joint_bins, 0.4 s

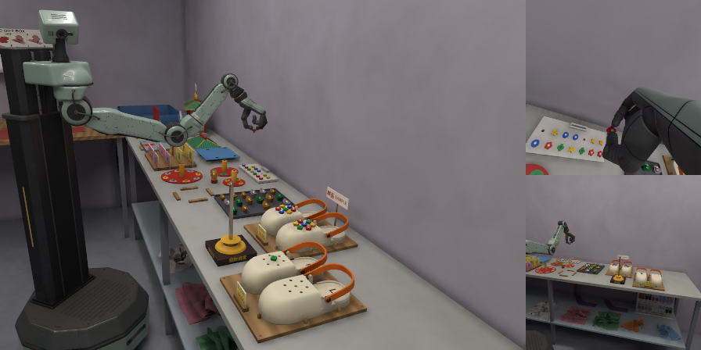R joints -43 67 72 -11 -102 11, 652 513 236, 1 0 -100, 90 45 1, 4, tips 23 38 129, 25 70 131, 8 53 78, -13 50 69. Torso joints 443. Base. Camera 1324 -1261 667, -31 89 -33, 94 34 4

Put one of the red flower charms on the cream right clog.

129 134 134 135 119 118 0 128 128 128 128 128 128 128 128 128 128 128 128 128 128 128 128
